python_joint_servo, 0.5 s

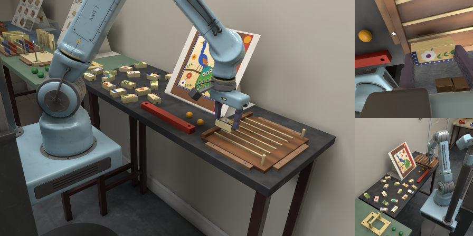R joints 37 24 -12 112 -7 52 -67, 369 -329 74, -1 0 -100, 0 -100 0, 55. Torso joints 424. Base. Camera -249 -792 443, 63 64 -45, 73 -68 4
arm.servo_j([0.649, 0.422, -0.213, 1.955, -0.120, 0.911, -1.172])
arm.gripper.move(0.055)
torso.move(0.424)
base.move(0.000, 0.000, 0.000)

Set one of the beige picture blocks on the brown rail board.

arm.servo_j([0.635, 0.453, -0.234, 1.968, -0.074, 0.858, -1.181])
arm.gripper.move(0.045)
